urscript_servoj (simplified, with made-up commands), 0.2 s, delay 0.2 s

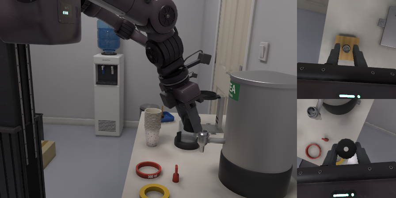R joints 91 58 -110 102 -46 -7 -82, 554 -221 248, 36 24 -90, 55 -84 0, 40. L joints 45 56 -69 49 -38 -6 -92, 561 547 78, 38 9 -92, 23 -97 0, 30. Torso joints 900. Base. Camera 529 -835 475, -14 96 -26, 99 15 3
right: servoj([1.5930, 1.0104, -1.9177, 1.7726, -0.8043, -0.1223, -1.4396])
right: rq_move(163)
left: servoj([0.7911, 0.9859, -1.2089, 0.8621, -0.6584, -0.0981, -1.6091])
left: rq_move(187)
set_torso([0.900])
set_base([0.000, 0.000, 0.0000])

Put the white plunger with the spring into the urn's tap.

right: rq_move(185)
left: servoj([0.7857, 0.9893, -1.2059, 0.8665, -0.6519, -0.0919, -1.6068])
left: rq_move(255)
set_base([0.000, 0.000, -0.0001])
